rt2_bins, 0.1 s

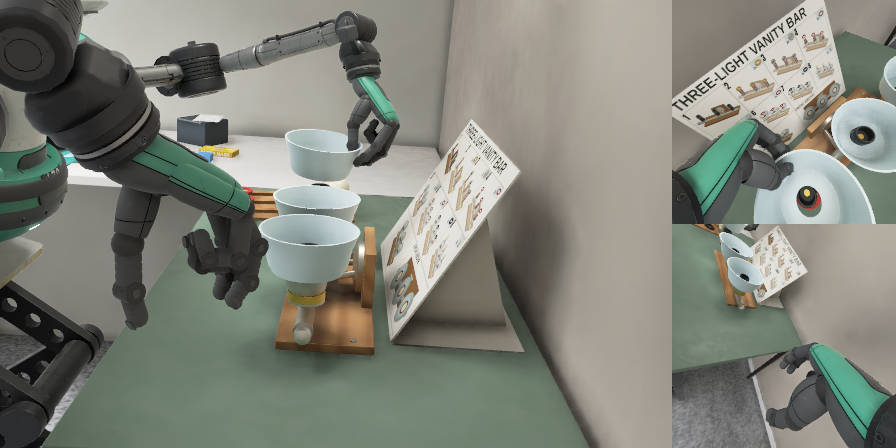R 424 -441 232, 1 -1 -100, 74 67 0, 62, tips 14 8 124, 23 85 125, 6 85 126, -10 40 66, -22 39 60. L 562 264 194, -39 -16 -91, -90 29 34, 0, tips 15 -40 123, 22 -52 125, 6 -51 125, -10 -43 56, -22 -42 51. Base. Camera 534 -945 457, 0 95 -30, 100 2 6

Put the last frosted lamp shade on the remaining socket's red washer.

0 128 128 128 128 128 128 91 128 128 128 128 128 128 128 128 128 128 128 128 128 128 128 128 129 127 125 125 128 255 128 128 128 128 128 128 128 128 128 128 128 128 128 128 128 128 128 128
